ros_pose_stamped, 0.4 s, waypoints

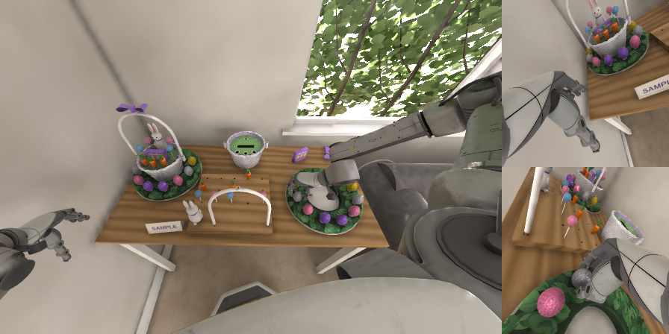R 449 -340 77, -3 5 -100, 77 64 1, 33, tips 14 24 134, 26 75 136, 6 73 135, -11 44 65. L 465 441 185, 0 0 -100, -100 0 0, 104, tips 9 10 133, 25 -112 135, 6 -113 135, -11 -113 131. Base. Head -17 49. Camera 128 -23 723, 63 -19 -75, -29 -96 0
right_pose: {position: {x: 0.4490, y: -0.3401, z: 0.0768}, orientation: {x: -0.424, y: -0.905, z: -0.018, w: 0.023}}
right_gripper: {position: 0.0334}
right_thumb: {thumb_x: 0.0142, thumb_y: 0.0240, thumb_z: 0.1341}
right_index: {index_x: 0.0263, index_y: 0.0746, index_z: 0.1356}
right_middle: {middle_x: 0.0064, middle_y: 0.0726, middle_z: 0.1348}
right_ring: {ring_x: -0.0106, ring_y: 0.0444, ring_z: 0.0649}
left_pose: {position: {x: 0.4647, y: 0.4410, z: 0.1848}, orientation: {x: -0.708, y: 0.707, z: 0.000, w: 0.002}}
left_gripper: {position: 0.1037}
left_thumb: {thumb_x: 0.0088, thumb_y: 0.0099, thumb_z: 0.1331}
left_index: {index_x: 0.0249, index_y: -0.1125, index_z: 0.1348}
left_middle: {middle_x: 0.0065, middle_y: -0.1126, middle_z: 0.1353}
left_ring: {ring_x: -0.0114, ring_y: -0.1132, ring_z: 0.1313}
base: {forward: 0.0000, left: 0.0000, turn_left: 0.000}
head: {pan: -0.298, tilt: 0.851}

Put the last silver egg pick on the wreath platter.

right_pose: {position: {x: 0.4498, y: -0.3404, z: 0.1040}, orientation: {x: -0.428, y: -0.903, z: -0.018, w: 0.023}}
right_gripper: {position: 0.0385}
right_thumb: {thumb_x: 0.0142, thumb_y: 0.0231, thumb_z: 0.1341}
right_index: {index_x: 0.0263, index_y: 0.0777, index_z: 0.1356}
right_middle: {middle_x: 0.0064, middle_y: 0.0768, middle_z: 0.1348}
right_ring: {ring_x: -0.0106, ring_y: 0.0439, ring_z: 0.0665}
left_pose: {position: {x: 0.4648, y: 0.4410, z: 0.1848}, orientation: {x: -0.708, y: 0.707, z: 0.000, w: 0.002}}
base: {forward: 0.0000, left: -0.0001, turn_left: 0.000}
head: {pan: -0.296, tilt: 0.851}
